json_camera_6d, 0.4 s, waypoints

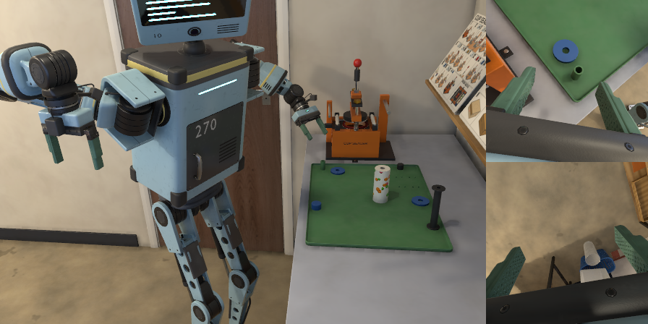R -374 -4 990, 8 90 43, 91 11 -40, 110. L 317 -118 1862, 46 85 -26, -84 32 -44, 74. Base. Camera 1627, -7 -90 -43
{"right": {"position": [-0.374, -0.004, 0.990], "rotation": [0.410, -0.422, 0.809, 0.909, 0.115, -0.401], "gripper": 0.110}, "left": {"position": [0.317, -0.118, 1.862], "rotation": [0.295, -0.417, -0.860, -0.839, 0.317, -0.442], "gripper": 0.074}, "base": [0.000, 0.000, 0.000]}

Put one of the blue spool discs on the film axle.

{"right": {"position": [-0.375, -0.004, 0.990], "rotation": [0.410, -0.419, 0.810, 0.909, 0.114, -0.401], "gripper": 0.110}, "left": {"position": [0.382, -0.001, 1.828], "rotation": [0.339, -0.456, -0.823, -0.819, 0.288, -0.497], "gripper": 0.074}, "base": [0.000, 0.000, 0.000]}
